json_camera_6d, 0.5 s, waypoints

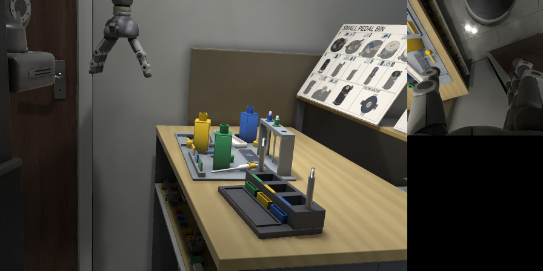R -279 -224 1472, -6 97 24, -98 -10 17, 152, tips 0 -92 176, 30 90 178, 0 90 178, -30 90 178. Base. Camera 1234, 6 -97 -24
{"arm": {"position": [-0.279, -0.224, 1.472], "rotation": [-0.191, 0.225, -0.956, -0.980, -0.104, 0.171], "gripper": 0.152, "thumb": [0.000, -0.092, 0.176], "index": [0.030, 0.090, 0.178], "middle": [0.000, 0.090, 0.178], "ring": [-0.030, 0.090, 0.178]}, "base": [0.000, 0.000, 0.000]}

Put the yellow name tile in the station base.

{"arm": {"position": [-0.277, -0.223, 1.472], "rotation": [-0.191, 0.225, -0.956, -0.980, -0.106, 0.171], "gripper": 0.152, "thumb": [0.000, -0.092, 0.176], "index": [0.030, 0.090, 0.178], "middle": [0.000, 0.090, 0.178], "ring": [-0.030, 0.090, 0.178]}, "base": [0.082, -0.012, -0.297]}
